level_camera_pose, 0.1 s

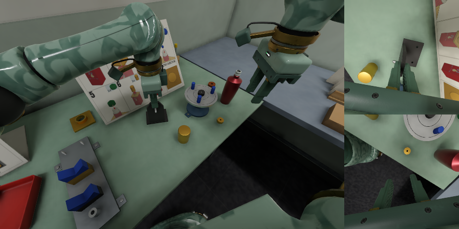R 228 224 261, 1 100 0, 8 -1 100, 36. L -60 294 293, 0 100 0, -18 0 98, 8. Base. Camera 1208, 0 77 64, 100 0 0
R557556315501600500508499600036 L485573323500600500482500598008 B500500500

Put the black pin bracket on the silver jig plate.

L484572323500600500481500598000
